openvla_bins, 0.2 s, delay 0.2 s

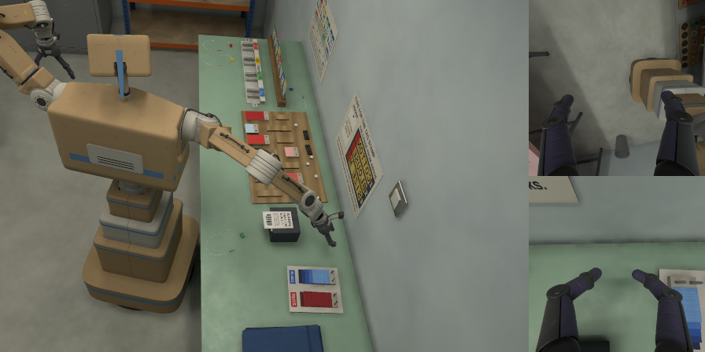R 266 232 1711, 44 53 72, 3 80 -60, 45, tips 0 -31 146, 0 31 147. L -859 -426 1802, -15 60 79, 98 22 2, 126, tips 0 75 146, 0 -74 147. Base. Camera 1528, 15 -60 -79

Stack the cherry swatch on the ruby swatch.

127 97 150 129 126 128 91 128 128 128 128 128 128 128 128 128 128 128 128 255 128 128 128 128 128 128 128 128 128
